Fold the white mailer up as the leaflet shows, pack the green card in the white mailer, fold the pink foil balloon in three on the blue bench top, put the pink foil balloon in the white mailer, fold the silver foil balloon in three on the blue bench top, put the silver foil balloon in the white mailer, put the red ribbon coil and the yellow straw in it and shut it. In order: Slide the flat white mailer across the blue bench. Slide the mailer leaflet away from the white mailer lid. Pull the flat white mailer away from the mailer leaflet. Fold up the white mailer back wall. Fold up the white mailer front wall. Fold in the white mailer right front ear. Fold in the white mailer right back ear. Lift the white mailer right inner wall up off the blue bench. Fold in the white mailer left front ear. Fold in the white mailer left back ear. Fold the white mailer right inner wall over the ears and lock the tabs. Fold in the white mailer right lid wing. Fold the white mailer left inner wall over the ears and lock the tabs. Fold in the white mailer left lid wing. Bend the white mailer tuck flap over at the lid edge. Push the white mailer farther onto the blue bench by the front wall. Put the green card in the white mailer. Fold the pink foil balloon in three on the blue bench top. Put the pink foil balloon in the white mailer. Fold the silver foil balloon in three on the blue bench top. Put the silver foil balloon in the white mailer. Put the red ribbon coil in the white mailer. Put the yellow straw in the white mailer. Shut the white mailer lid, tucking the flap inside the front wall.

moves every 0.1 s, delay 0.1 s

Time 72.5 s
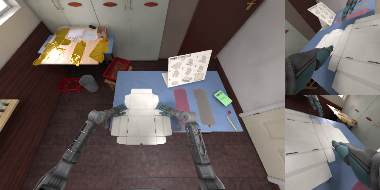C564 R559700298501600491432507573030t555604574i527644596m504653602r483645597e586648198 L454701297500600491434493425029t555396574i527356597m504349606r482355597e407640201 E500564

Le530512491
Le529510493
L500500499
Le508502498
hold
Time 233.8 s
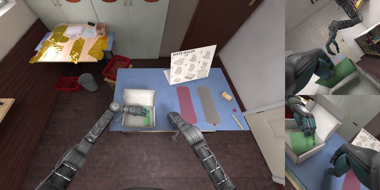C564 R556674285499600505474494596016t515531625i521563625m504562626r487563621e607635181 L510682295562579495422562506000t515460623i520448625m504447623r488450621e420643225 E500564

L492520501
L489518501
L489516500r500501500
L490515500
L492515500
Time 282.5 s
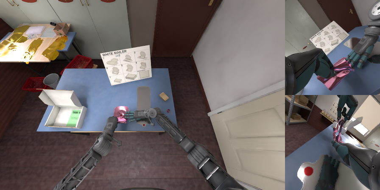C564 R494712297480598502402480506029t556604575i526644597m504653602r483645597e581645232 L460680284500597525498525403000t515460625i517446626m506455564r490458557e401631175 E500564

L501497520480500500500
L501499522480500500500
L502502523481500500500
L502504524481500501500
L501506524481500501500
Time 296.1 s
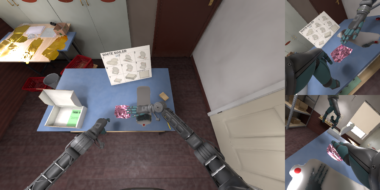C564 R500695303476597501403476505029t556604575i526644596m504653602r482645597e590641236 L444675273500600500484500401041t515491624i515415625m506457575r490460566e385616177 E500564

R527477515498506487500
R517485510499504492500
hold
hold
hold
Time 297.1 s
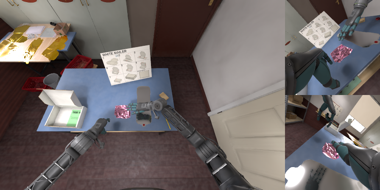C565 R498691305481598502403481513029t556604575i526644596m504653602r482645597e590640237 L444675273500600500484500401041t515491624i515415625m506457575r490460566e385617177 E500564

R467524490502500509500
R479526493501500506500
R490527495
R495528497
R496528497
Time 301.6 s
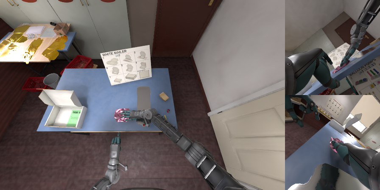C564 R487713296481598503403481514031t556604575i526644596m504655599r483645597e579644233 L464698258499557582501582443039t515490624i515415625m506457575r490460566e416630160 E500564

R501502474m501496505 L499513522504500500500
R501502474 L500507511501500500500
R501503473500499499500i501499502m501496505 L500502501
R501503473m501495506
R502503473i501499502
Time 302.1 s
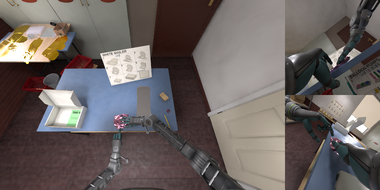C564 R487713283481598503403481512030t556604575i526644596m504655600r483645597e584646225 L463703266499550587501587450039t515490624i515415625m506457575r490460566e419636168 E500564

R502502474499498498500
R501502478m501495506
R501503488m501494506
hold
Rm501494507
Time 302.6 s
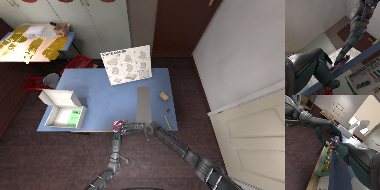C564 R487713273481598502402481511030t556604575i527644597m504655601r483645597e587646219 L463703266499550586501586450039t515490624i515415625m506457575r490460566e419636168 E500564

R502503498m501494507
Lt500496500i500505500
Ri501498501m501493507
Li500505500
Rm501493507 Lt500497500i500505500
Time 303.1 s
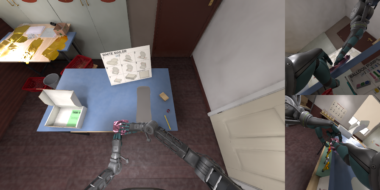C564 R487713273481598502402481511030t556604575i527643597m504654601r483645597e588646219 L463703266499550586501586450035t515488624i515419625m506457575r490460566e419636168 E500564

Rm501493508 Lt500497500i500505500
Ri500499501 Lt500496500i500505500
Lt500496500i500505500
Ri500499502m501492508 Lt500496500i500505500
Lt500496500i500505500
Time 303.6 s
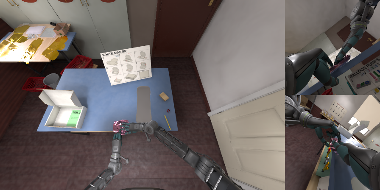C564 R487713273481598502403480511029t556604575i527642597m504654601r483645597e588646219 L463703266499550586501586450027t515483624i515426625m506457575r490460566e419636168 E500564

Ri500500501 Lt500496500i500505500
Ri499500501 Lt500496500i500502500
Ri499501500 Lt500495500i500499500
Rm501492508 Lt500495500i500499500
Ri499498502 Lt500495500
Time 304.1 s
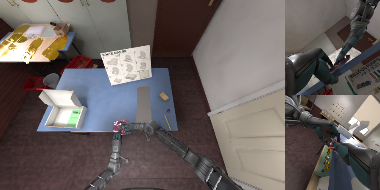C564 R487713273481598502403480511030t556604575i527643598m504654601r483645597e588646219 L463703266499550587501587450019t515477624i515429626m506457575r490460566e419636168 E500564

Ri500500499 Lt500495500
Ri499500500m501492509 Lt500495500
Ri499499500 Lt500495500
Ri500500499 Lt500496500
Ri500500498m501492508 Lt500496500
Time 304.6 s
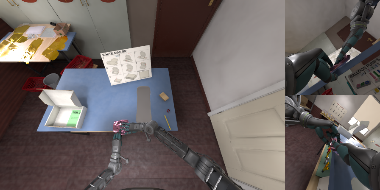C564 R487712273480598502403480511029t556604575i526642599m504653602r483644597e588646219 L463703266499550586501586450012t515470625i515428626m506457575r490460566e419636168 E500564

R502504498i500500498 Lt500496500
Ri500500497 Lt500496500
Lt500496500
Ri500503493m501493507 Lt500496500
Ri500502495 Lt500496500
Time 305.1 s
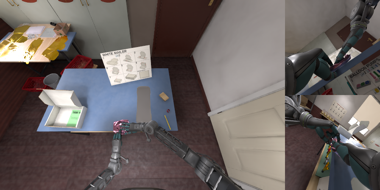C564 R487712273480598502403480511028t556604575i526641598m504653602r483644597e588646219 L463703266499550586501586450006t515464625i515428626m506457575r490460566e419636168 E500564

Ri501504494 Lt500496500
Ri501503496 Lt500495500
Ri501503497 Lt500495500
Lt500494500
Ri501502499m501491509
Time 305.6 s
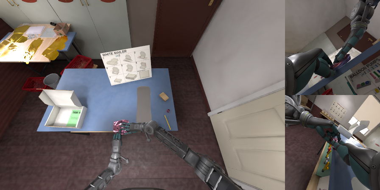C564 R487713273481598502402481511030t556604575i526643594m504654601r483645597e588646219 L463703266499550587501587450001t515458625i515427626m506457575r490460566e419636168 E500564

Lt500496500
Rm501491510 Lt500496498i501509499m500500499r500500499
Ri502502499 Lt500498500i501502500r500500501
Ri502502499m501490510 Lt500495498i501505499r500500499
Ri501501499 Lt500492497i501508498m500500497r500500497
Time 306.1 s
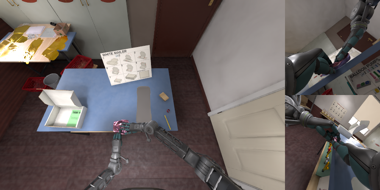C564 R487713273481598502402481511030t556604575i526643595m504654601r483645597e588646219 L463703266499550587501587450000t515453624i515429626m506456574r490460566e419636168 E500564

Ri501501500 Lr500500497
Rm501490510 Lt500494498m500500497r500500497
Ri501501500 Lm500500497r500500497
Ri501502498 Lm500500497
Rm501490510 L501501500500500500500m500500497r500500497
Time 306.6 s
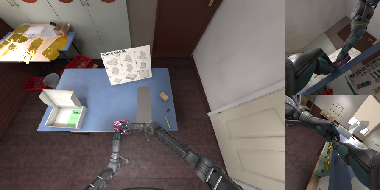C564 R487712273481598502403480511029t556604575i527643598m505654602r483644597e588646219 L463703266499550587501587450000t515449623i515432625m506456571r490460562e419636168 E500564

Ri501501498 Lm500500497r500499497
Ri501500500 Lm500500497
Ri501501499 Lm500500497
Ri501503496 Lm500500497r500499499
Ri502504494 Lm500500497
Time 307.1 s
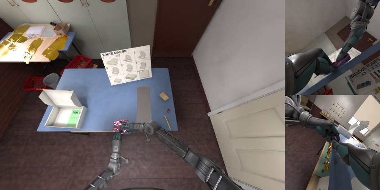C564 R487712273480598502403480511029t556604575i527643598m505653602r483644597e588646219 L463703266499550587501587450000t515449623i515432625m506455568r490459558e419636168 E500564

Ri501503496 L500500500
Ri502503495
Rm500490510
Ri502503495
hold
Ri502504494
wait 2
R501502498i502504493m500490511
R499499498i502504493
R498496499i502504492
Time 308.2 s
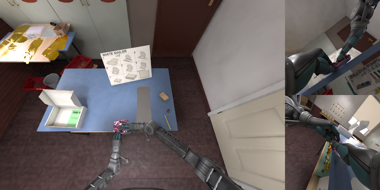C564 R487712273481598502402481511029t556604575i526643598m505653602r483644597e588646219 L463703266499550587501587450000t515449623i515432625m506455566r490458557e419636168 E500564

R496494499i502505491
R496488499i502506489m500492508
R497476499i503508487m500494506
R499466499e504499497
R502461500i506511484m500504495
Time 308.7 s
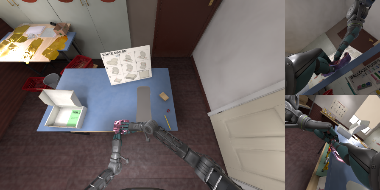C564 R487706273485599502402485511022t556604575i523637602m504645611r483644597e588646219 L463702265498549587501587451000t515447623i514426625m506455566r490458557e418636168 E500564

R512466500500500501500i504509488m500508492
R533480501500502498500i499496506m500508492 Lt500499500i501502500
R546487500499503497500i498496509 Lt499500500i500501500m500501501r500500501
R550490499499504497500i498496508m500502497 Li500501500r500500502
R550490500499504497500m500502497 Lm500501502
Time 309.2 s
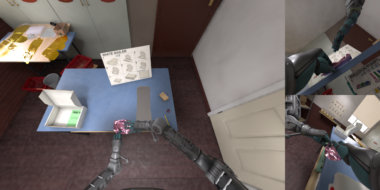C564 R501693273486599502402486514030t556604575i528645594m504653603r483644598e599643216 L463703266499550587501587450000t516449623i516433625m506455566r490458558e419636168 E500564

R549490501499503497500 Lr500501502
R549490501499503497500m500501498
R550490501499504497500e534477488 Lt500499500
R550490500499504496500m500502497
R549490500499503496500 Lm500501501
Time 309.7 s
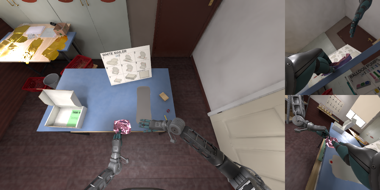C564 R528687273492600501403492521028t556604575i527644596m504651606r483644598e619632210 L463703266499550587501587450000t516450624i516433625m506455567r490459560e418636168 E500564

R549490500500503497500m500503496
R549490500499504497500
R549490500499504496500
R549490501499503496500
R540491501499503497500
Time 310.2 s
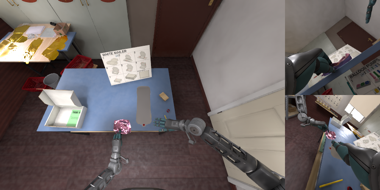C564 R554681273498600501404498528028t556604575i527644596m504651606r483644598e636614206 L463703266499550587501587450000t516450624i516433625m506455567r490459560e419636168 E500564

R521496500
hold
hold
hold
hold
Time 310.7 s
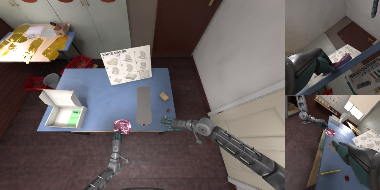C564 R562680274500600500405500530028t556604575i527644596m504651606r483644598e642604205 L463703266499550587501587450000t516450624i516433625m506455567r490459560e419636168 E500564

L500488498499500500500
L500474496498500500500e492486482
L500467495497500500500e490482477
L501464496496500500500e489480478
L501457499494500500500e488477477
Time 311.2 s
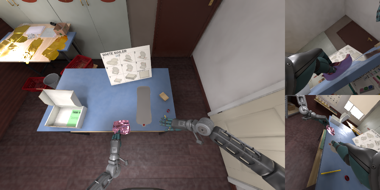C565 R562680274500600500405500530028t556604575i527644596m504651606r483644598e642604205 L463692264498553585501585447000t516450624i516433625m506455567r490459560e416631162 E500564

L500450501493500500500e491473474
R500500500 L500447502492500500500e496473473
L500450502493500500500e502475474
L501469502496500499500e503485484
L501489501e501495495
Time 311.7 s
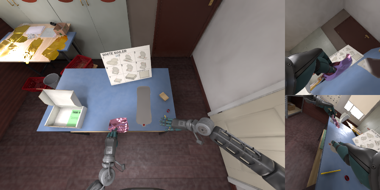C564 R562680274500600500405500530028t556604575i527644596m504651606r483644598e642604205 L463667264499564577501577436000t516450624i516433625m506455567r490459560e413618148 E500564

L500499501
hold
hold
hold
hold
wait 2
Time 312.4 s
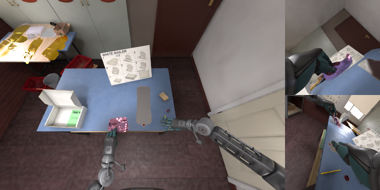C564 R562680274500600500405500530028t556604575i527644596m504651606r483644598e642604205 L463667265499564577501577436000t516450624i516433625m506455567r490459560e413617147 E500564

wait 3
B500503500
B500509500
B500518500
B500527500
B500536500
B500544500
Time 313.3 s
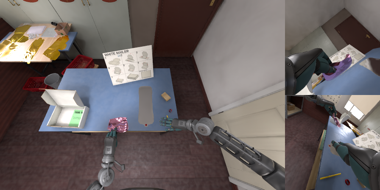C564 R563680274500600500405500530028t556604575i527644596m504651606r483644598e642604205 L464667265499564577501577436000t516450624i516433625m506455567r490459560e413617147 E500564

B500551500
B500557500
B500562500
B499566500
B499568500
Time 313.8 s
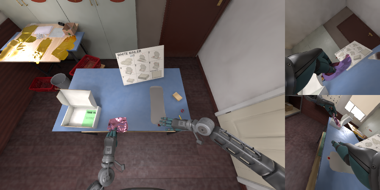C564 R562680274500600500405500530028t556604575i527644596m504651606r483644598e642604205 L464667265499564577501577436000t516450624i516433625m506455567r490459560e413617147 E500564

B500570500
B500571500
B500570501
B500568501
B500565500
